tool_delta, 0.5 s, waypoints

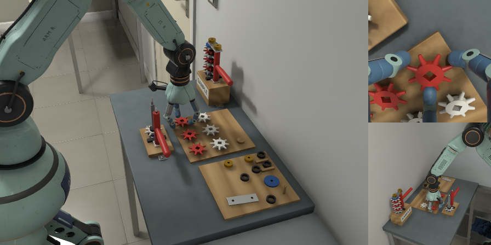R -15 745 984, 0 100 1, 71 -1 71, 50, tips 0 -33 146, 29 16 146, -28 17 146. Base. Camera 771, 0 61 79, 100 0 0

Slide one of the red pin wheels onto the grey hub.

R500500500500500500493t500507501i498500500m500499500 B500500500
